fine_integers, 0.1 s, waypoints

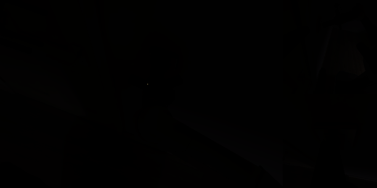R 566 -91 1203, 87 24 -44, 46 -72 52, 8. L 482 239 1301, 12 -96 -25, -91 -21 37, 116. Camera 153 -198 2006, 35 14 -92, 36 -93 0
56644,-9081,120255,22718,10854,15478,839,48248,23884,130124,16629,-9717,9029,11600

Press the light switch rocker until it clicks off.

57304,-9038,120211,22784,10825,15560,21,48599,23962,129994,16642,-9703,9011,11600
